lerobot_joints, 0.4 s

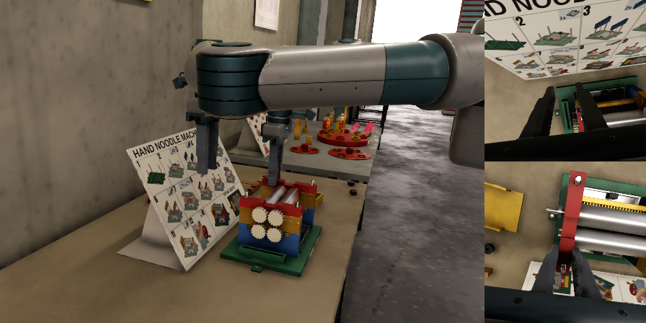R joints 93 2 -105 91 -88 75 73, 547 107 138, 0 0 -100, -27 96 0, 22. L joints 83 53 -80 102 -93 95 -116, 605 331 212, 0 0 -100, 25 -97 0, 36. Torso joints 760. Base. Camera 8 1020 483, 56 -78 -27, -80 -59 5
{"right_j1.pos": 92.6, "right_j2.pos": 1.6, "right_j3.pos": -105.1, "right_j4.pos": 90.7, "right_j5.pos": -88.0, "right_j6.pos": 74.8, "right_j7.pos": 73.1, "right_grip.pos": 17, "left_j1.pos": 82.9, "left_j2.pos": 52.7, "left_j3.pos": -80.1, "left_j4.pos": 102.0, "left_j5.pos": -93.3, "left_j6.pos": 94.8, "left_j7.pos": -116.5, "left_grip.pos": 28, "t1.pos": 759.7, "forward.pos": 0.0, "left.pos": 0.0, "turn_left.pos": 0.0}

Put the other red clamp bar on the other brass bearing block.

{"right_j1.pos": 92.6, "right_j2.pos": 1.6, "right_j3.pos": -105.1, "right_j4.pos": 90.6, "right_j5.pos": -87.9, "right_j6.pos": 74.8, "right_j7.pos": 73.1, "right_grip.pos": 28, "left_j1.pos": 82.9, "left_j2.pos": 52.7, "left_j3.pos": -80.0, "left_j4.pos": 101.9, "left_j5.pos": -93.3, "left_j6.pos": 94.8, "left_j7.pos": -116.6, "left_grip.pos": 36, "t1.pos": 759.7, "forward.pos": 0.1, "left.pos": -0.1, "turn_left.pos": 0.0}
